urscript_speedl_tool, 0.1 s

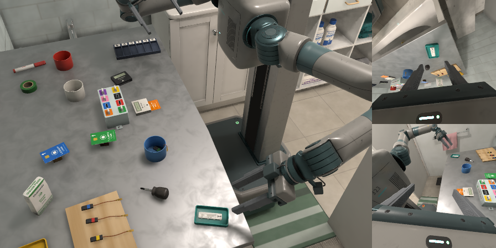R -80 738 1233, 54 52 -66, -84 36 -41, 128. L 144 870 553, -67 74 6, -9 0 -100, 70. Camera 993, 0 72 69, 100 0 0

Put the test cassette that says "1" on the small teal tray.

speedl(in_tool([0.000, 0.000, 0.000, 0.00, 0.00, 0.00]), a=5) # right
rq_move(0) # right
speedl(in_tool([0.000, 0.000, 0.000, 0.00, 0.00, 0.00]), a=5) # left
rq_move(115) # left
